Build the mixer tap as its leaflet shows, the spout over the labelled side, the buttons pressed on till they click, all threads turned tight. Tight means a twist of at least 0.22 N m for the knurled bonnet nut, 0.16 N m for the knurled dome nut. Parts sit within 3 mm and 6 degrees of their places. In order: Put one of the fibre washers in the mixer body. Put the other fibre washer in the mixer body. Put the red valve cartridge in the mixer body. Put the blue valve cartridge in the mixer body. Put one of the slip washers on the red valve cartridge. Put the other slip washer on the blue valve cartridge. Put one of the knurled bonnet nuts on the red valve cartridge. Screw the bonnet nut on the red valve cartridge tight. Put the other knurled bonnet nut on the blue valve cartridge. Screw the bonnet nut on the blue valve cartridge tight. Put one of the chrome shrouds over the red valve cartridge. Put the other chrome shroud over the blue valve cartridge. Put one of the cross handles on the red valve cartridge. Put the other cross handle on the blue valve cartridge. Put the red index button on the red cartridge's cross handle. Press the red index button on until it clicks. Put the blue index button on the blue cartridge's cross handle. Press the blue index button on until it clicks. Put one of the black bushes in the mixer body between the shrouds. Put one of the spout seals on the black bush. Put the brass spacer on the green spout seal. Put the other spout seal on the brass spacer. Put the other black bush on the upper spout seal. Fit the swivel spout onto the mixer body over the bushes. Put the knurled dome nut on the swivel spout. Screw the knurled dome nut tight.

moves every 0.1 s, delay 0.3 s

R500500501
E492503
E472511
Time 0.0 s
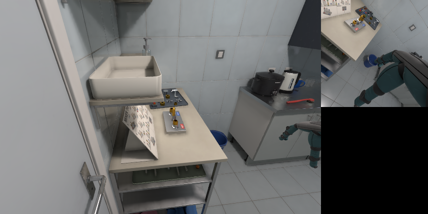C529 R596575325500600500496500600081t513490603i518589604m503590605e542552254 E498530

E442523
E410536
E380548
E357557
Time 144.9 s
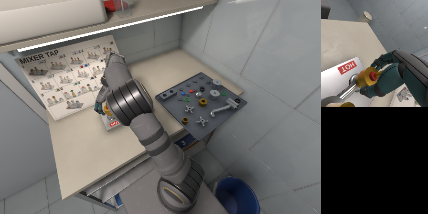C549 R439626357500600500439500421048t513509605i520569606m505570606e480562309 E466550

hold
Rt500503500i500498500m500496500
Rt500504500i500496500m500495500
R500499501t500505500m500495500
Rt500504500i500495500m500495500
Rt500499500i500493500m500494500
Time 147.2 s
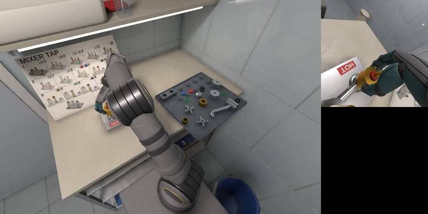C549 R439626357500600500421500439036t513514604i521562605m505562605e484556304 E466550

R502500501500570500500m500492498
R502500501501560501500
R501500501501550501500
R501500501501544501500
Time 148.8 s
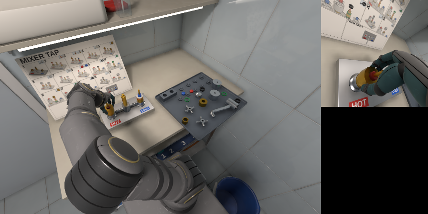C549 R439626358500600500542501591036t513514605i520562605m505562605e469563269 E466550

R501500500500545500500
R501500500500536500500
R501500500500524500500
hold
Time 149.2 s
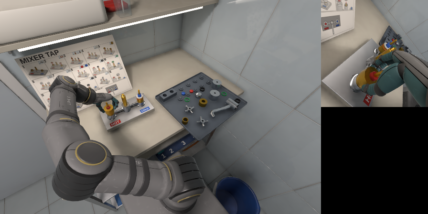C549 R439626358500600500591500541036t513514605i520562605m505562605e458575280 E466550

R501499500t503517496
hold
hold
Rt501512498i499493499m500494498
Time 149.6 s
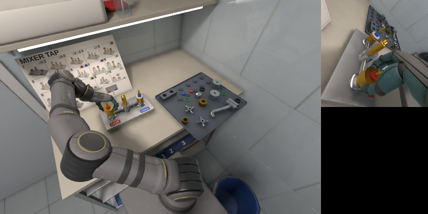C549 R439626357500600501599500515036t512514605i520562605m505562605e456578285 E466550

Rt500504500i500498500m500498500
Rt500499500i500501500m500501500
Rt500499500i500501500m500502500
Rt500498500i500502500m500502500
Rt500498500i500502500m500503500
Rt500496500i500506500m500505500
Rt499497500
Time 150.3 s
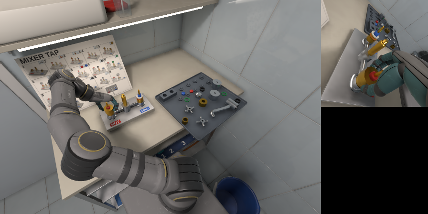C549 R439626357500600500599500515041t513511604i521564606m505564605e456578285 E466550

Rt499499500i499504500
hold
R501500501499498500500t500501500
R501500501499491500500m501500500
R501500501500481500500
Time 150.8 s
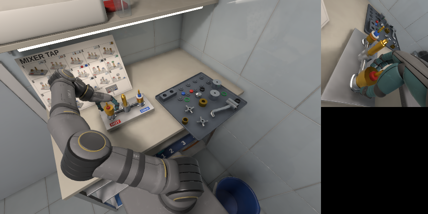C549 R439626357500600500599500515048t513509604i520569606m505569605e456578285 E466550

R500499501500462500500
R500499501500445500500
R500499501500433500500
R501500500500429500500
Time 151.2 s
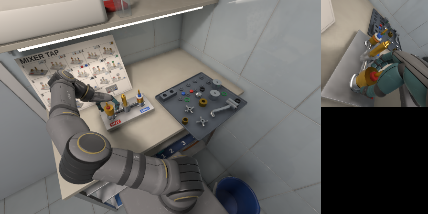C550 R442629356500600500594500534047t513509604i520569606m506569605e462578278 E466550

R500500500501427500500
R500501500500427500500
R499501500500427500500
R499502500500430500500
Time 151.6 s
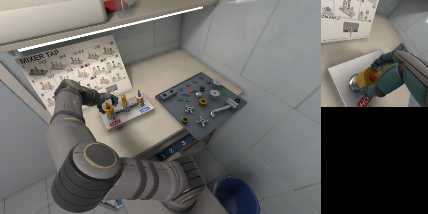C549 R439626358500600499544501590047t513509604i520569606m506569605e472560269 E466550

R499501500500439501500
R499500500501449501500
R500498501501457501500
R500498501501460501500
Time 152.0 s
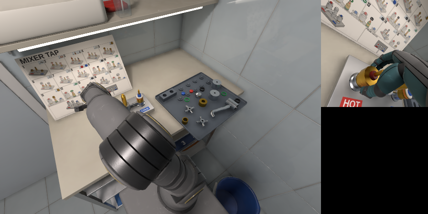C549 R439627358501600499466501594047t513509604i520569606m506569605e495547279 E466550

R500498502500460500500
R500498501500458500500
R499498501500456501500
R498498500500448502500
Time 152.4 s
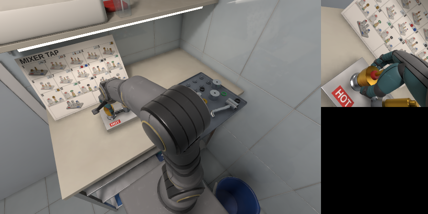C549 R439626357501600499427501568047t513509604i520569606m506569605e503546286 E466550

R498499501500439502500
R499499501500431502500
R500500500500429501500
R501500500500434501500
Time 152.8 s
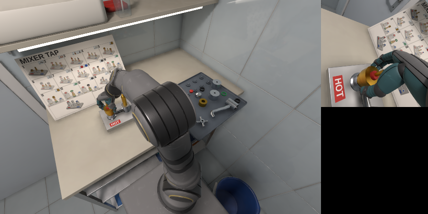C549 R439626357501600500402501519047t513509604i520569606m506569605e496548291 E466550

R501501499499442501500
R502501500499452500500
R502500499499461500500
R501500500499474500500
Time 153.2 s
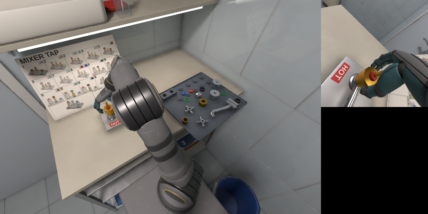C549 R438626357500600501416501446047t513509604i520569606m506569605e485556304 E466550

hold
R501500500500495500500
hold
hold
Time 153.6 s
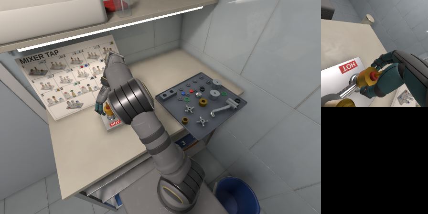C549 R439626357500600500440500420047t513509604i520569606m506569605e481562310 E466550

hold
Rt500505500i500496500m500495500
hold
Rt500505500i500495500m500495500
Rt500499500i500495500m500495500
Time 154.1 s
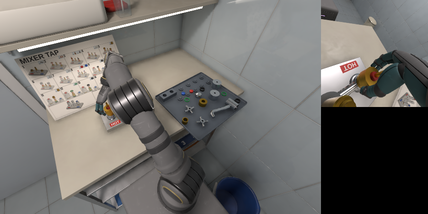C549 R439626357500600500441500419047t513509604i520569606m506569605e481562310 E466550

Rt500499500i500494500m500495500
Ri500494500m500499500
Rt500504499i500499499m500498499
Rt500511499i500497499m499496498
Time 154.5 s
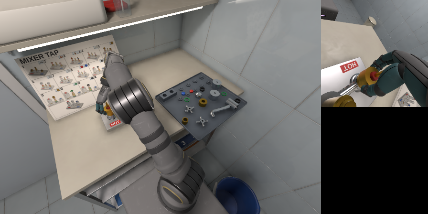C549 R439626357500600500441500419040t513511605i520564606m506564606e481562310 E466550

Rt501517498i499494499m499493498
R500499501t501512499i499494499m500494499
Rt501512499i499493499m500493499
Rm500493498
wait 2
R500500501500504500500
R500500501500511500500
R500500501500525500500t500514498
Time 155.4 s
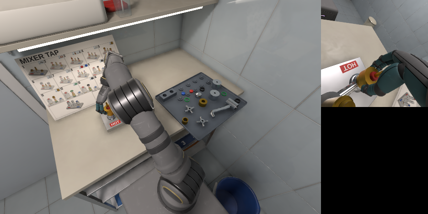C549 R439626357500600500441500419037t513513605i520562605m505562605e481562310 E466550

R500500501500544500500
R500499501500559500500t500515497i499492498m500493498
R500499501500568500500
R500500501500571500500t501517497m500492498
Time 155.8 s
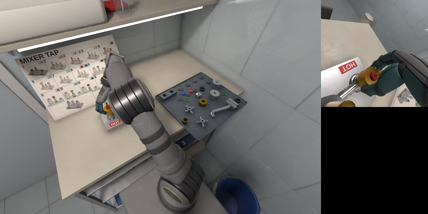C549 R439626357500600500429500430037t513513605i520562605m505562605e483558306 E466550

R501500502500571501500
R502500502500567501500
R502500502500557501500
R501500502501548500500
